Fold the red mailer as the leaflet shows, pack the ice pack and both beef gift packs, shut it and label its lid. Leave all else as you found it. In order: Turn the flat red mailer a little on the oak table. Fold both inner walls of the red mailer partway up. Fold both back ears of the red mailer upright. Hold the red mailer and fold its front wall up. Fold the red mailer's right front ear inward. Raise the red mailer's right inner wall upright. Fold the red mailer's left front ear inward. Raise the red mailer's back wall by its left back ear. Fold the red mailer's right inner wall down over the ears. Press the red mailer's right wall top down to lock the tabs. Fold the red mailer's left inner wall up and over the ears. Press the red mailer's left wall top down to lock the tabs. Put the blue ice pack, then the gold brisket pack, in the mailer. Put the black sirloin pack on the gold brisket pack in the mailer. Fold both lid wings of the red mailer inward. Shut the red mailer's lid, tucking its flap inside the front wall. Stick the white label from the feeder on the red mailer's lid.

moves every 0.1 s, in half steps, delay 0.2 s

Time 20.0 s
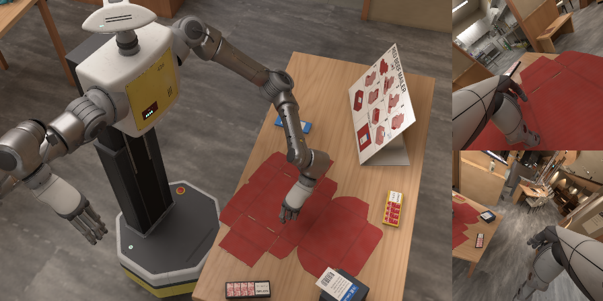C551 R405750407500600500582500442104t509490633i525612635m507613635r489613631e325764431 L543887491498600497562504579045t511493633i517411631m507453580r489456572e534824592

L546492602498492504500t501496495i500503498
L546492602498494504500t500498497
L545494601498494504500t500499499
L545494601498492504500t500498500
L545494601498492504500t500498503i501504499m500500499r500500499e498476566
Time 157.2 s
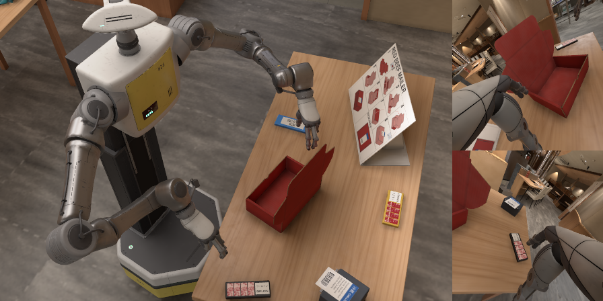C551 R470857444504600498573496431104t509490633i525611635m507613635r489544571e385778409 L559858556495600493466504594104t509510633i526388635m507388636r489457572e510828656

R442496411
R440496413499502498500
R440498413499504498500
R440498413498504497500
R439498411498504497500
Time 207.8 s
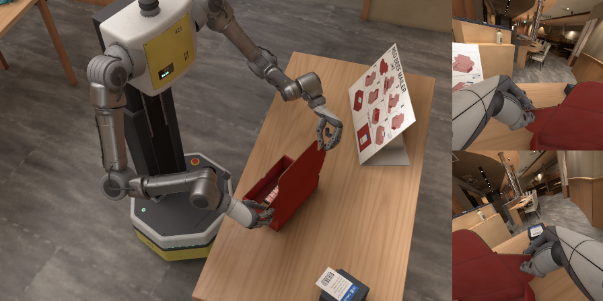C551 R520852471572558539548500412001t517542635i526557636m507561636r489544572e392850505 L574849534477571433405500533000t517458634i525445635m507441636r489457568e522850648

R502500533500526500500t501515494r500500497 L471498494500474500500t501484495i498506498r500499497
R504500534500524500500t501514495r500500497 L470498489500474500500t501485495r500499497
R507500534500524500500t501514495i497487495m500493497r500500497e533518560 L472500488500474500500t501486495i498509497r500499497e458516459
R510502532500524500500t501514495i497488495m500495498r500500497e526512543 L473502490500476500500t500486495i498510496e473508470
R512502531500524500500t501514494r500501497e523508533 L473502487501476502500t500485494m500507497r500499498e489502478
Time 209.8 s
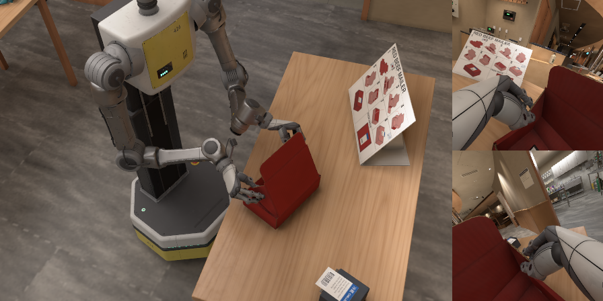C551 R514862493587542475477491403001t518544633i529563638m507559635r489547560e394864545 L551859538536558427408509462001t517458634i527438637m506445635r488453560e493862645

R492534503495486496500t501514495 L495528506497512492500t501488495m499506497
Rt501515494 L495508503t500492497i498508497m500504498
R497512502t501515494m500493497 Lt500493498m500503499
Rt501515494 Lt500495498i498507497m500502499r500501501
Rt501515494 Lt500494498i498506498
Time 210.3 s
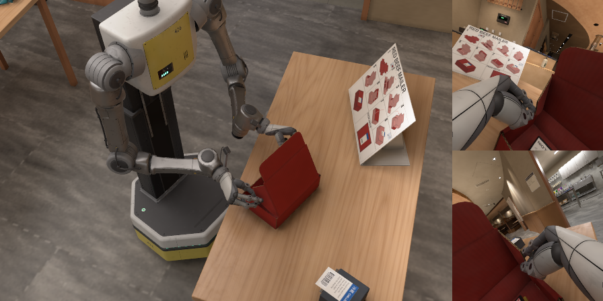C551 R513868494591535479483485403002t517544634i529564638m506559635r489547560e387863542 L549867540534551421406515469000t518452632i526444635m506447633r488453560e494861656

Rt501515494 L499492498502500503500t499499499i499501499m500497500r501502503
Rt501515494 L499488498503502505500t498509501i500490501m500488501r501501506
Rt501515494 L498486497503502505500t497517502i500488501m500486501r500500507
Rt502515494 L497484500503500505500t497516502i500489500m500486502r500501506
Rt502515494 L496484498505500507500i500490499r500501505
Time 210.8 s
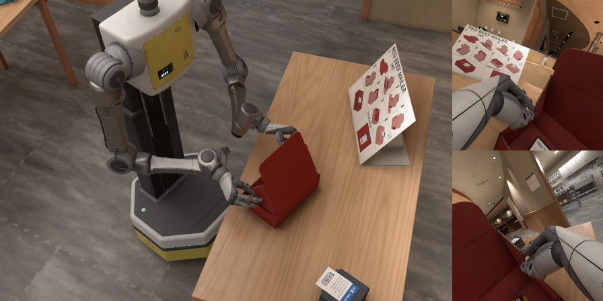C551 R512869494591535479483485403002t517544634i529564638m507559635r489547560e387863542 L549866540532553422406513470000t518454632i525441635m506443634r489455564e494861655

Rt502516494 L498486497505502507500i500493498r500501503
Rt502516494i495483494 L503484498505502507500i500495499
Rt502516494 L509478496505500507500
Rt502516494 L513474493506500505500i500501500
Rt502516494 L514476495505500504500i500503500
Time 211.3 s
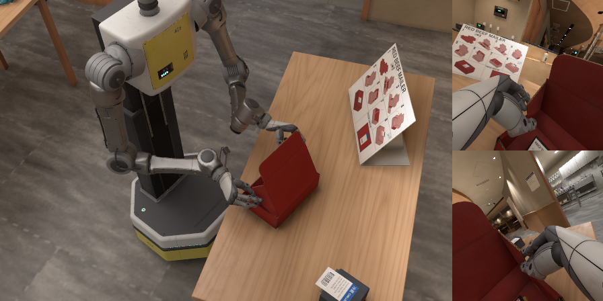C551 R512869494591535479484485402002t517544634i529564638m507559635r489547560e386863542 L549862540528558423405509471028t515470634i525424635m506429636r489456571e495861653

Rt502516494m499494498 L508484497
Rt502516494 L502494499501500502500i500503501
Rt502516494 L498500501
Lt500498500i500498500m500503499
Lt501495500i500498500m500506500
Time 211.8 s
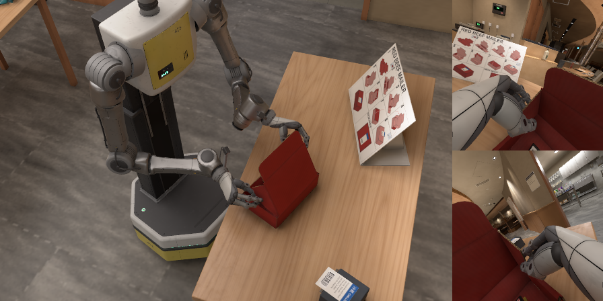C551 R512869494591535479484485402001t517544634i529563638m506559635r489547560e386863542 L552858538526561425404507472027t515471634i525426635m506429636r489456571e498861649

hold
Lt501495500m500505500
Lt501496500m500500499
Lt501496500
Lt501496500
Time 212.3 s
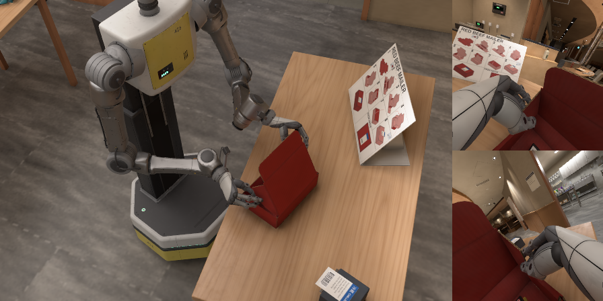C551 R512869494591535479484485402001t517544634i529563638m506558635r489547560e386863542 L551858539526561426404506472020t516465634i525425636m506433636r489456571e498861649

Lt501496500
Lt501496500
Lt501497500
Lt501497500m500499500
Lt501497500
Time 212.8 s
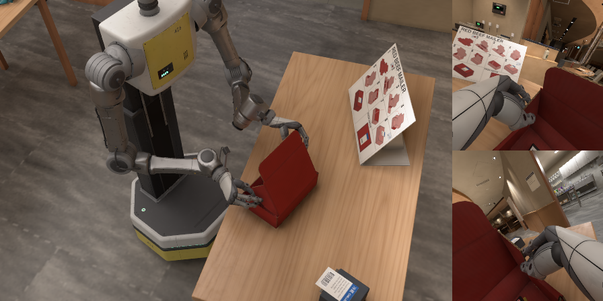C551 R512869494591535479484485402001t517544634i529563638m506558635r489547560e386863542 L551858539526561426404506472014t517459634i525425636m506433635r489456571e498861649

Lt500497500
Lt500499500i500503500m500501500
Rt502516494 Lt500493497i500506499m500505499r500500498
Lt500499500i500503500m500502500r500501500
Rt502516494 Lt500501500m501500500
Rt502516494 Lt500495498i499505499m500503499r500500499
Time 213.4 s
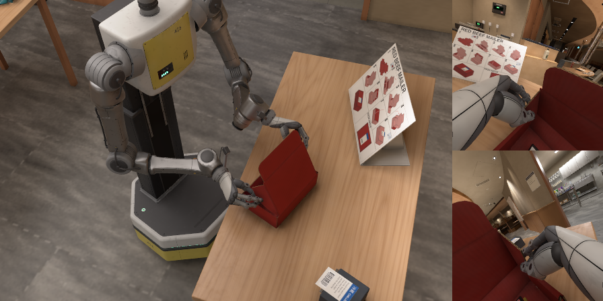C551 R512869494591535479484485402001t517544634i529563638m506558635r489547560e386863542 L551858538526561426404506472007t518453634i526427636m506433635r489456571e498861649

Rt502516493 Lt501486494i499508497m500506497r500500497
Rt502516493 Lt501484493i499509497m499508496r500500497
Rt502516494 Lt501487495r500500497
Lt500488495r500500497
Lt500488495m500507497r500500497
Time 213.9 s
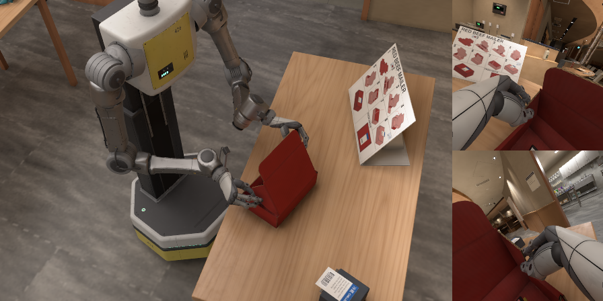C551 R512869494591535479484485402001t517544633i529563638m506558635r489547560e386863542 L552858539526561426404506471001t519449632i525430635m506435634r489457568e498861649

Lt500488494r500499497
Rt502516494 Lt500488494r500499497
Rt501512495i496488496m500496498 Lt500488495r500499497
R498504504501498504500t500504499i499496499m500499500 Lt500488495
R498498504502498506500t500499500i500501500m500501500 Lt500488495r500499498
R498492504503496508500e499498491 Lt500488495
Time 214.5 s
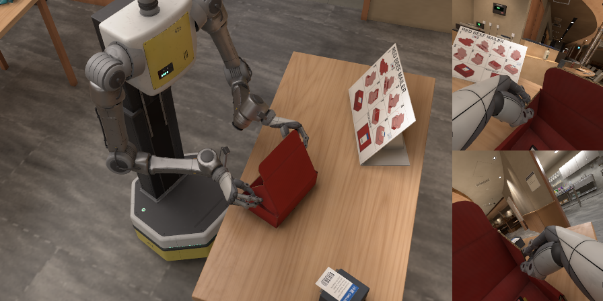C551 R512869494591535479484485402001t517544634i529563638m506558635r489547560e386863542 L552858539527561426404507471001t519449632i525430635m506435634r489456562e498861649

R496488505505496507500t500499500m500501500e500498490 Lt500488494r500498499
R498482504505498507500t500499500i499500500m500501500 Lt500488494
R498478504505500507500t500497500i499502500m500503500 Lt500488495
R497474507507500510500t499493500i499507499m500507500r500499503 Lt500488495
R496472508508498511500t499493500i499506497m500507500r500497506e509496479 Lt500488495
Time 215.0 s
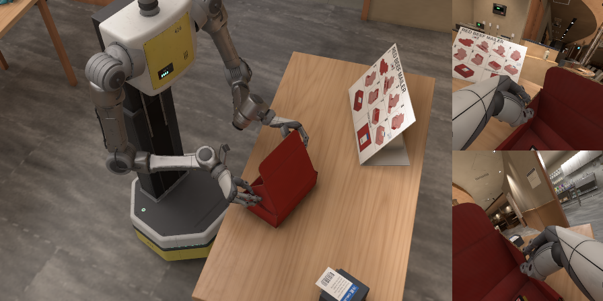C551 R512866495590540482486488402005t517542634i529566638m506560635r489547560e386863542 L552858539527561426404507471001t519449632i525430635m506435634r489453560e498861649

R496482505506498508500i498502497m500504500r500497507e506496474 Lt499488495
Ri498497498r500498507e503498488 Lt499488495
Ri499496500 Lt499488495
Rt500501500i499499500m500499500r500500503 Lt499488495
Rt501504500i500498500m500496500 Lt499488495
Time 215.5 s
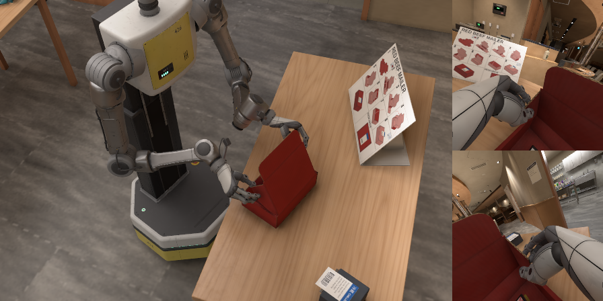C551 R511862496587547485487492401018t516534634i526571635m506567635r489544568e387863539 L552858539527561426404507471001t519449632i525430635m506435634r489453560e498861649

Ri500495500m500496500 Lt499488495
Ri500496500m500495500 Lt499488495
R498498501t500503500i499501500m500495500 Lt499488495
Rm500495500 Lt499488495
Rt500503501i500501500m501500500 Lt499488495
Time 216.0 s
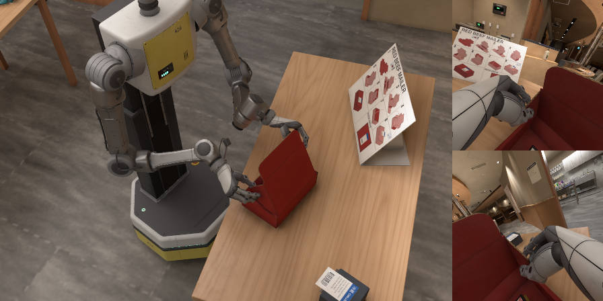C551 R511862496587547485487492401011t517538634i526567636m506563635r489544571e387863539 L552858539527561426404507471001t519449632i525430635m506435634r489453560e498861649

Rt500503500m500501499 Lt499488495
Rt501504500 Lt499488495
Rt501505500 Lt499488494
Lt499488494
Rt500502498i499497499m500498499 Lt499488495
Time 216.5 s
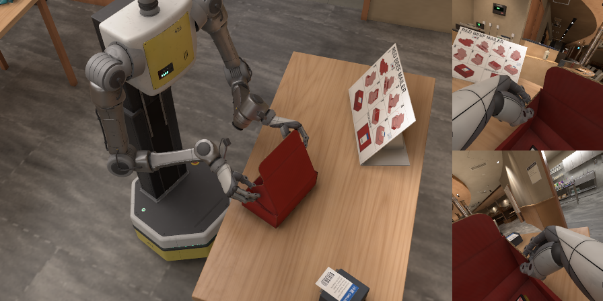C551 R511862496587547485487492401007t517542634i526568636m507563635r489544571e387863539 L552858539527561426404507471001t519449632i525430635m506435634r489453560e498861649

Rt500507496i499494498m500495498r500500497 Lt498488495
Rt501511495i499492498m500493497 Lt498488495
Rt500510496i499494498r500500497 Lt498488495
Rt500510497i499495499r500500497 Lt498488495
Rt500509497r500500497 Lt498488495
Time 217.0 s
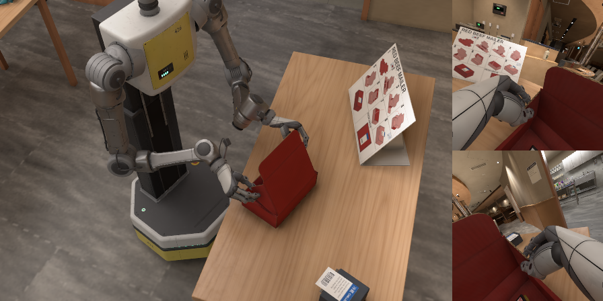C551 R511862496587547485487492401002t518546633i525566635m507562635r489544569e387863539 L552858539527561426404507471001t519449632i525430635m506435634r489453560e498861649

Rt500509497r500500497 Lt498488495
Rt500509496r500501497 Lt498488495m500507498
R500498503502500499500t500509496r500501497 L499500498500500500500t498488495
R503496505504506499500t500509496r500501497e515500497 L499498496500496503500t498488494e502498486
R509492506506510501500t500511496i499494498m499492497r500501498 L500496493499490508500t498488494e500500473
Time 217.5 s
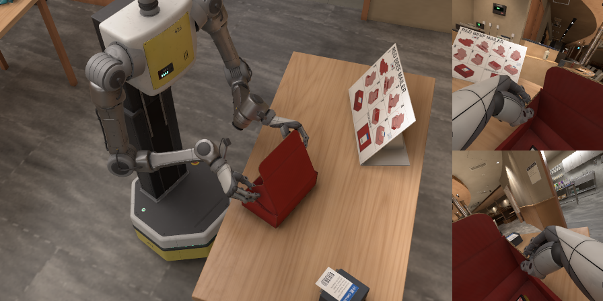C551 R511862496587547484487492401002t518546633i525566635m507562635r489544564e387863539 L552858539527561426404507471001t519449632i525430635m506435634r489453560e498861649

R510492507506512501500t500513495i499493498m499491496e530500498 L497494490499488508500t498488494e501500467
R511494509507512500500t500515494i499493497r500501499e528500495 L496494491497488507500t498489495e503498470
R513496511506510498500t500515494e528500497 L495496489496488505500t498489495e507498475
R511496512505510497500t500514494m500491496e526500499 L493498490495488503500t498489495e508496477
R511496512505510497500t500514494e526498499 L493498490495490503500t498489495e508496480
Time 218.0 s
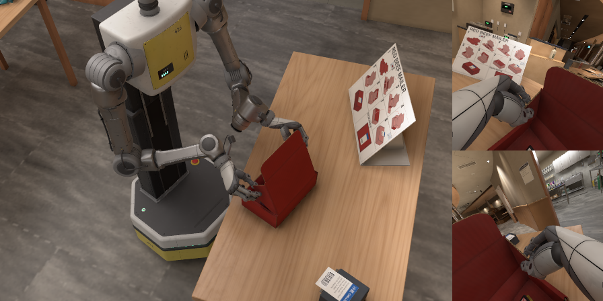C551 R513860497585548479478496403001t518546633i525565635m506562635r489546561e393863539 L552857537530562428407502463001t519449632i525430635m507434634r489453560e498861643

R510496510505510497500t500514494e523498498 L494498492495490503500t497489495e508496480
R507496507t500514494 L495498493497494502500t497489495
R506498505500500497500t500514494 Lt497489495m500507497
R503498505t500514495 Lt497489495
Rt500514495 Lt497489495
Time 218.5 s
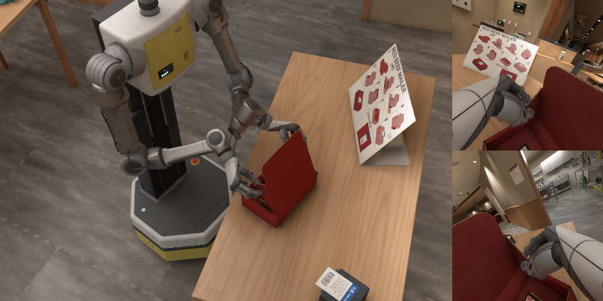C551 R515860498584547472468501405002t518546633i525566635m506562635r489546560e399863540 L551856535536561429412498453001t519449632i525429635m506434634r489453560e499860638

R501498504t500514495 L496500498t497489495
R497506507497498495500t500514494 L492506503496502498500t497489495
R493516510494498492500t499514494 L487514507494502495500t497489495
R491520511493496493500t499514494 L484518509494504492500t497489495
R491522511493492493500t499514494m499490495 L485520510495506489500t497489495
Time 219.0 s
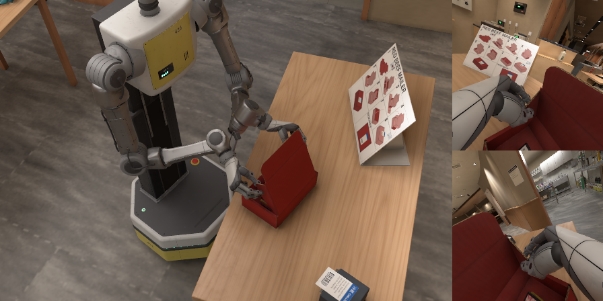C551 R514861498584545471467500406002t518546633i525566635m506562635r489546560e398863540 L551857536536560428412498453001t519449632i525429635m507434634r489453560e499860639

R489524508491490494500t499514494 L488522511495510489500t497489495
R489524505489488495500t499514494 L488524511496512488500t497489495
R491524504488484497500t499513495 L491524511498514487500t497489495
R490526503488482497500t499513495 L493524510499516488500t497489495e518492546
R490524500490484500500t499513495 L495524511500514490500t496489495e522490541
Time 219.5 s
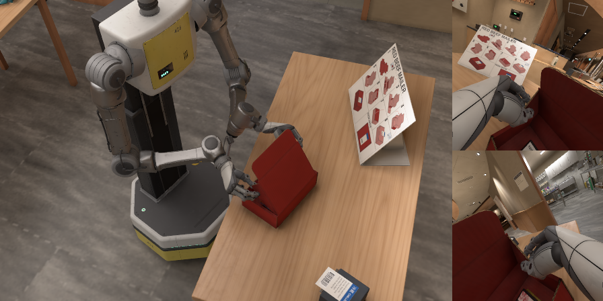C551 R511866500588538472473492404002t518546633i525567635m506562634r489546560e390863539 L548862539538552424409506459001t519449632i525429635m507434634r489453560e497861649

R492520499494488502500t499514495i499491498 L496520508503512493500t496489495
R496512501498492501500t499514495 L498514504t496489495
Rt498514495i499492498 L498508501500504500500t496489495
Rt498514494 Lt496489495
Rt498514494 Lt496489495
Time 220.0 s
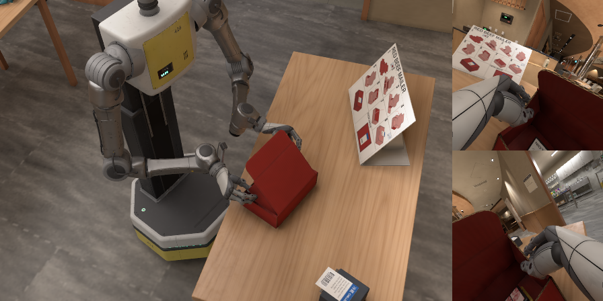C551 R509871500591535477481485403002t518546633i525566635m506562634r489546560e383861533 L547866541535550421407513467001t519449632i525429634m507434634r489453560e500859657

Rt498514494 Lt497492497i500506499m500506498
Rt498514495 Lt499497499i500502500m500502499
Rt498514495 Lt500501500i500499500m500499500
Rt498514495
Rt498514495 L499502498t500501500m500499500
Rt498514495 Lt500501500i499500500m500499500
Rt498514494 Lt500503500i500498500m500497500
R502502503t498514494 Lt498511501i500493500m500492500r500501503
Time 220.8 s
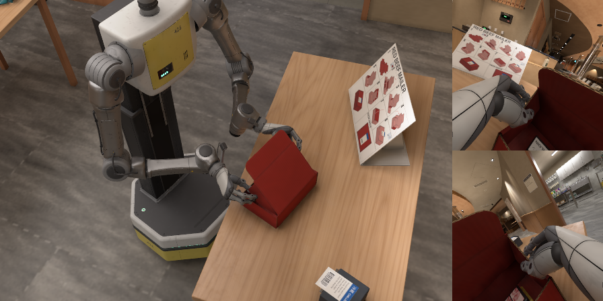C551 R509870500591535477481485403002t518546633i526566635m506562634r489546560e383861533 L547866541534550421406513467005t519451632i526427635m507432634r489453560e500859658

Rt497513494 Lt497518502i500489500m500490501r500501505
Rt497513495 Lt497517502m500494501r500501506
Rt497513495 Lt498512501i500497501r500501506
Rt497513495 Li500502500m500502500r500501505
Rt497513495 Lt499505500i500501500m500499500r500502504
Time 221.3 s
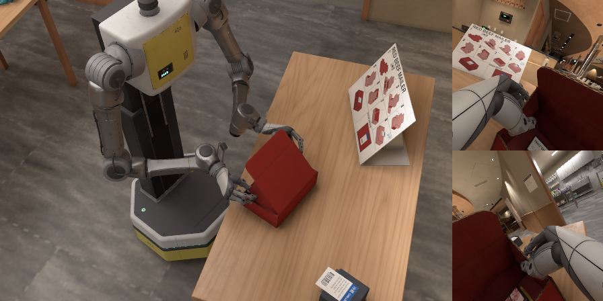C551 R509870500591535477481485403002t518546633i525566635m506562634r489546560e383861533 L547867541534550421406512468034t515469634i525415635m507423635r489455566e500859658

Rt497513495 L499498506t499507500i500496500m500495500
Rt497513495 L497498510t498510500i500491500m500491500
Rt497513495 L495500511t498511500i500490500m500490500
Rt497513495 L495500511
Rt497513495 L497500512i500498500
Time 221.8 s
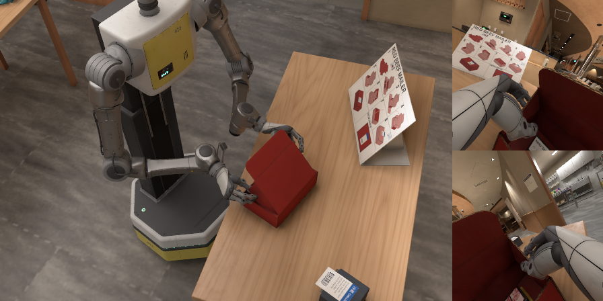C551 R509870500591535477481485403002t518546633i525566635m506562634r489546560e383861533 L546866542534550421406512468051t513481634i525410635m507416635r489457571e500859659

Rt497513495 L495498513i500501500
Rt496513495 L492496516502502499500i500502500
Rt496513495 L487494519506506498500i500503500
Rt496513495 L481488528509510496500i500503500
Rt496513495 L476480535514512492500i500503500e516486540
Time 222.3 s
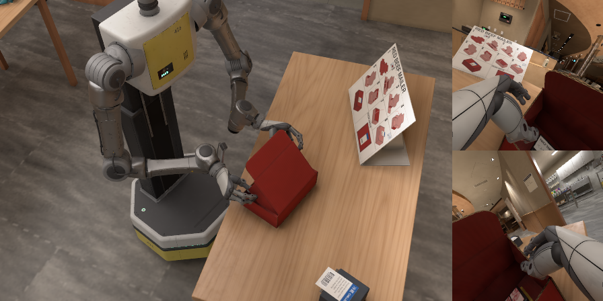C551 R509871500591535477481485403002t518546633i525566635m506562634r489546560e383861533 L545866546533551421406513469061t513486634i525408635m507412635r489457571e499859662

Rt496513495 L482474537519516492500
Rt496513495 L497468537523520491500
Rt496513495 L510464535525522490500
Rt496513495m500490495 L516462533525524490500
Rt496512495 L516458526526524489500e573452529
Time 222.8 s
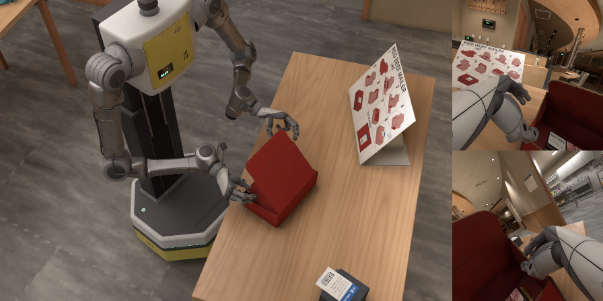C551 R509871500591535477481485403002t518546633i525566635m506562634r489546560e383861533 L541860555526562426404524486059t512486634i525411635m507412635r489457571e505854673

Rt496512495 L512454516526522489500e575452515
Rt496512495 L507452503526522489500e572456498
Rt495512495 L501448492526524489500e570458482
Rt495512495 L497446482527524490500e573458468
Rt495512495 L495444479527524490500e572456456
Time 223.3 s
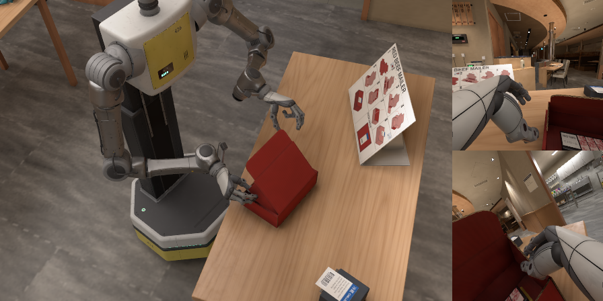C551 R509871500591535477481485403002t518546633i525566635m506562634r489546560e383861533 L544849559519577438407534514059t512486634i525411635m507412635r489457571e523842679

Rt495512495 L493440473526524489500e571456444
Rt495512496 L491442470526524489500e568452437
Rt495512496 L489450461526522489500e563454426
Rt495513496 L485460452526522489500
Rt495513495 L479476439525522490500
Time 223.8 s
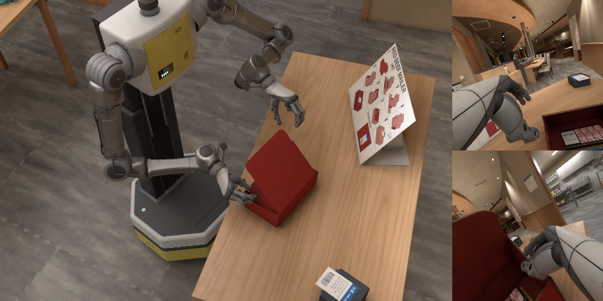C551 R509871500591535477481485403002t518546633i525566635m506562634r489546560e383861533 L543835553515588456417536543059t512486634i525411635m507411635r489457571e542831666

Rt495513495 L476488429523520491500
Rt495513495 L471498415521520492500e520474390
Rt495512495 L467504403521520492500e512472383
Rt495512495 L466506397520520490500e501472381
Rt495512495 L467504406519518492500e494474391
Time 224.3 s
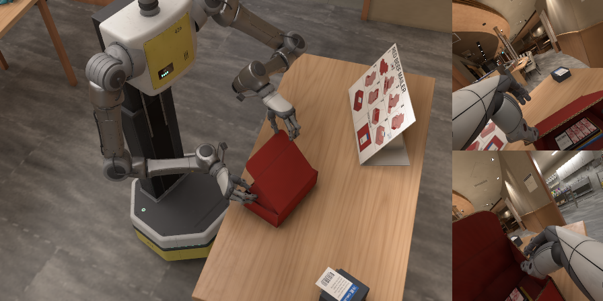C551 R509871500591535477481485403002t518546633i525566635m506562634r489546560e383861533 L537832534517595474431530566059t512486634i525411635m507411635r489457571e552822640

Rt495513495e501496487 L478502442511510495500e493482436
Rt495513495 Le498494480
Rt495513495
Rt495513495 L501498504498500501500
Rt495513495
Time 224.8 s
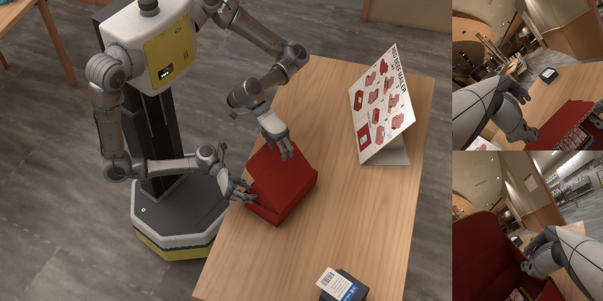C551 R509871500591535477481486403002t518546633i525565635m506561634r489546560e383861532 L532833518520597483440525576059t512486634i525411635m507411635r489457571e551817618

Rt495516493i499491497m500489495 L498502504
Rt496520491i499489496m500487493 L490514514
Rt496520491 L482524523500498500500
Rt496521491 L479528525498494501500
Rt496521491m498488494 L479528522498494501500
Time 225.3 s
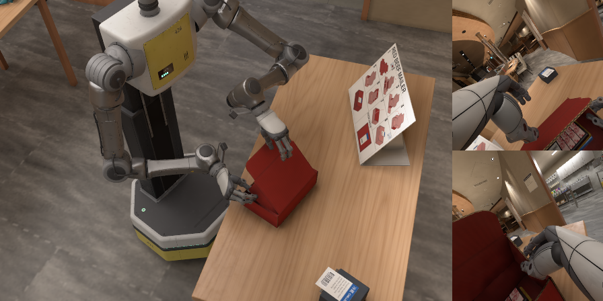C551 R509871500591535477481486403001t518546633i526565634m507561634r489546560e383861532 L531835520520597483440526576059t512486634i525411635m507411635r489457571e551818619

Rt496521491 L483530517498494501500
Rt495514495i498495499m499492497r500501499 L486536515500494500500t500503500
Rt495516493i498494498m500492496 L488540511500494500500t499505500
Rt496520491i498493498m500491496 L493542507500492503500t499507500m500499500
Rt496524489i499492497m500491495 L501540502505492507500t498512500i500496500m500496500e491512504
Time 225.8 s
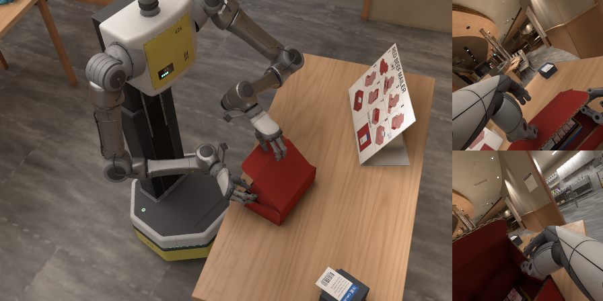C551 R510872500591536478482486403001t518544634i525563634m506559633r489547560e383861532 L526843525520597483435526572054t513482634i525411635m507411635r489457571e547825622

Rt496524489 L508538497509492513500t497516500i500493500m500493500e497502495
Rt496524490i499494498 L514538492516492518500t497520499i500490500m500490500
Rt496524489m499491496 L519536489519492523500t498511500i500501500m500501500
Rt496524489 L521532488519492523500t499507499i500501500m500501500
Rt497524489i500495498 L519530489516492518500t499504500i500498500m500498500
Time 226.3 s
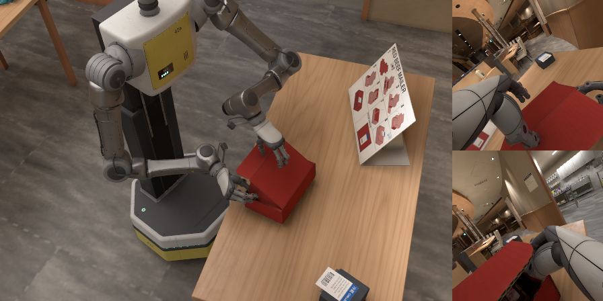C551 R510871500591535478482486403000t517544634i525561634m508559633r489547560e384861532 L527851524508599493428510568080t511499633i525403635m507403635r489457571e545827621

Rt496524489 L517532490501494502500t500501500
Rt496524489 L514532492488498487500t500497501
Rt496524489 L508524497487500485500t501493501
Rt496523490 Lt501490501
Rt496523490 Lt502487501
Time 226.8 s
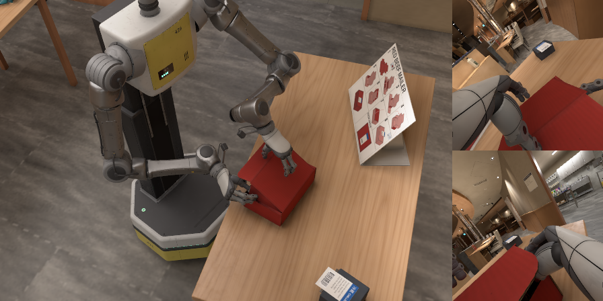C551 R510872500591535478482486403000t518544633i525562634m508559634r489547560e383861532 L531857521501600499424501565091t509509632i525402635m507402635r489457571e543827619

Rt496523490 Lt502485501
Rt496523490 Lt503483501
Rt496523490 Lt503482501
Rt496523490 Lt503480501
Rt496523490i499495498 L504502499t503479500
Rt496523490m498489494 L503478500t504477500
